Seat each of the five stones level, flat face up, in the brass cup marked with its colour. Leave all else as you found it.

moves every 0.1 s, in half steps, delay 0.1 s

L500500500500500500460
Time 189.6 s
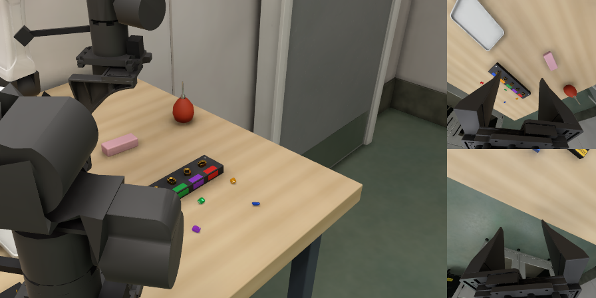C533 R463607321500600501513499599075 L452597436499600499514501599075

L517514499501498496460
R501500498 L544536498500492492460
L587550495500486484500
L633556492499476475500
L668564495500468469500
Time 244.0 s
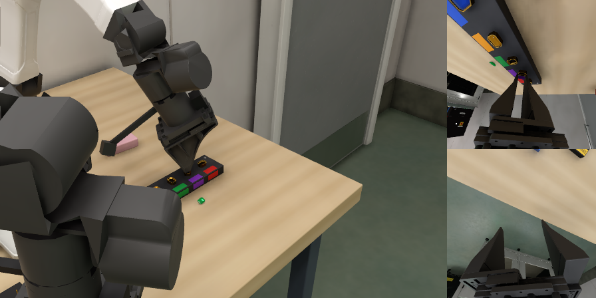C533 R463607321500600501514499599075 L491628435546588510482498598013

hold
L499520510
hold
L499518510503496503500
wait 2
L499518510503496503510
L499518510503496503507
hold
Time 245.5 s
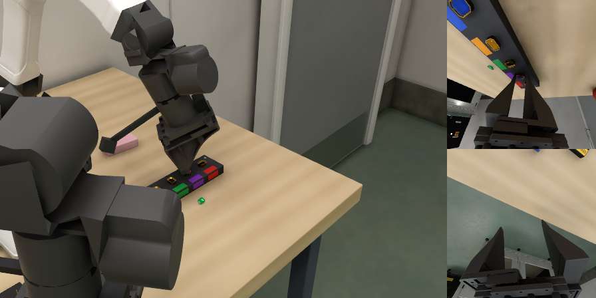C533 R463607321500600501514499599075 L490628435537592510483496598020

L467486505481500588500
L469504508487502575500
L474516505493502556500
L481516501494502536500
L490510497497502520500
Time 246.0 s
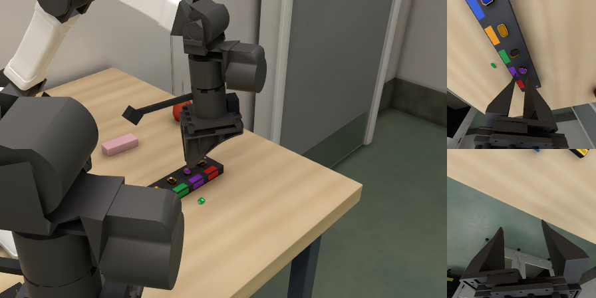C533 R463607321500600501514499599075 L491626435502600502483499598020

L499504496
L505502497497500503500
hold
hold
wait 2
L503516503499500504486
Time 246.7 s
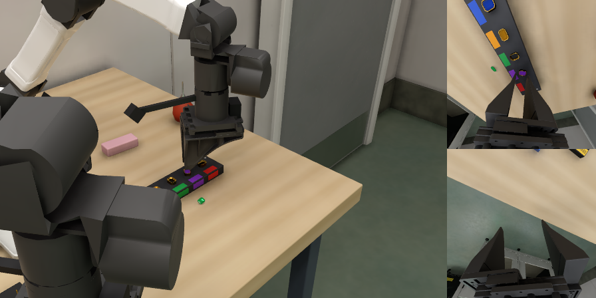C533 R463607321500600501514499599075 L491625435499600501483499599020

L503524505500500506500
L503526505
hold
L496528507502500509500
L492530508501500511500
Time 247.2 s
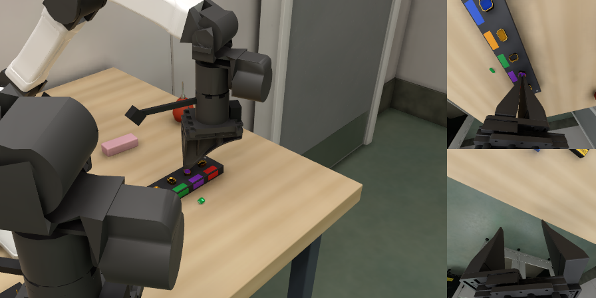C533 R463607321500600501514499599075 L490627435498600501483498598003

L487540509503500513500
L485552510503500518500
L485552510
L487548509504500516500
hold
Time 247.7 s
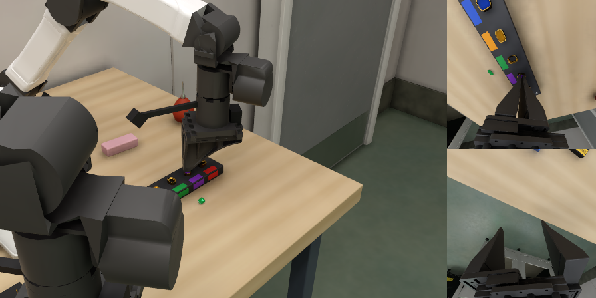C533 R463607321500600501514499599075 L490628435496600501483498598003

hold
hold
L497504503501502504500
L506466500495500495500
L509458498
L509458498494500492500
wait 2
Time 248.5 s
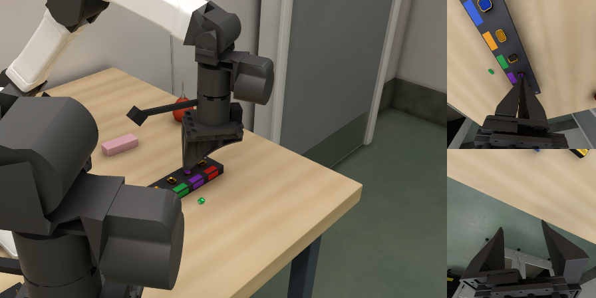C533 R463607320500600501514499599075 L490627435496600501483498598003

L510462480500512485520
L516458457503524474500
L524458415504540455500
L532458372503556438500
L534460333496568426500
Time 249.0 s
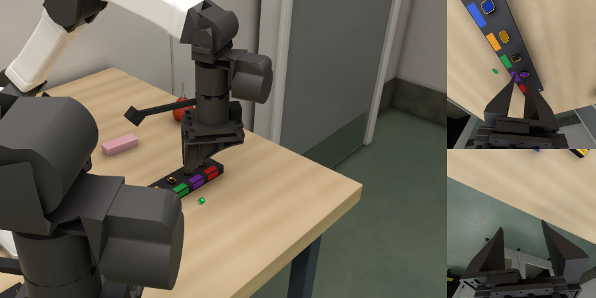C533 R463607321500600501514499599075 L491626432501600503489497599023

L535464315489574420500
L532478320486572423500
L528492333485568429500
L522508361486558440500
L515520388486546453500
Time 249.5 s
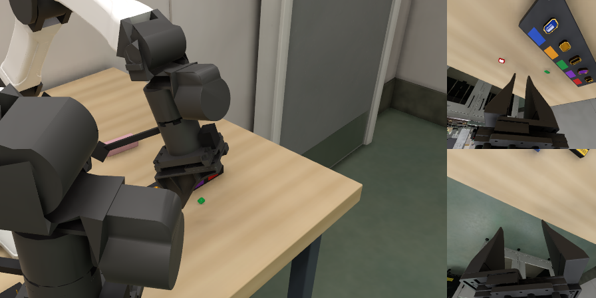C533 R463607321500600501514499599075 L491625400536593489531499595023

L507536429492532469500
L503548466498518485500
L503538490502508492500
L503528503505502497500
hold
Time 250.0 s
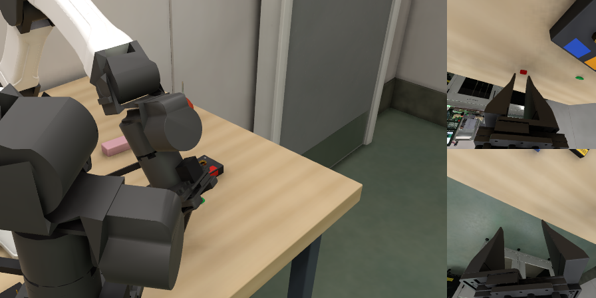C533 R463607320500600501514499599075 L490631392542589482543498590023

L500520508
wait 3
L504526507504498499500
L507534506505494497500
L507536506
L504540507
L499546510506496502500
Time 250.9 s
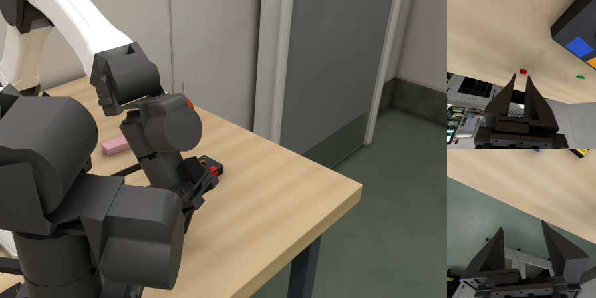C533 R463607321500600501514499599075 L491631392544588482542497591023

L495550511507496504500
hold
L495542509507498504500
hold
hold
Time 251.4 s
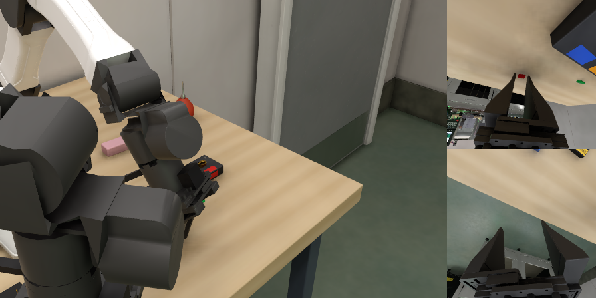C533 R463607321500600501514499599075 L491633393544588483542497591023

hold
L499512504502496501500
L500500500499496498500
L497518503504496501500
L493542509507496506500
L493548509509496507500
hold
hold
L493548509
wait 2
L493548509509496507497
hold
L495548511509498507497
hold
L494548513509498505497
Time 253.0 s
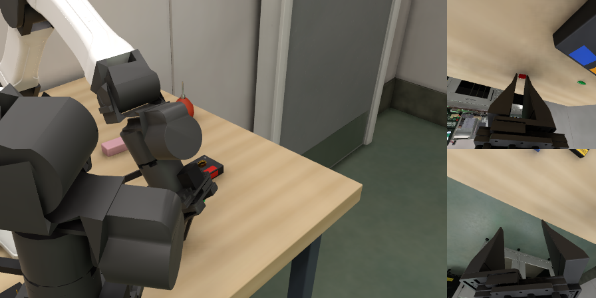C533 R463607321500600501514499599075 L491634392543588483541497591017

hold
L494548513511498505497
hold
hold
L494548513511498505496
L494548513511498505509
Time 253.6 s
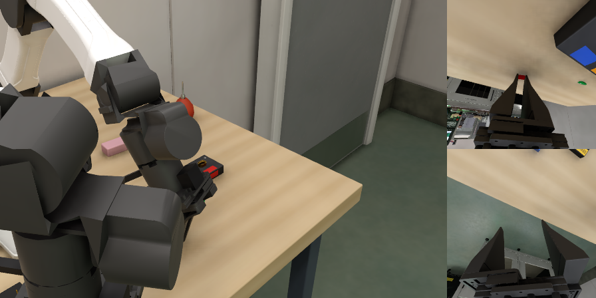C533 R463607320500600501514499599075 L491634392543588483541497591013

hold
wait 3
L497492520507504506500
L500442531504512507500
L499414562504522514500
L502394598507534521500
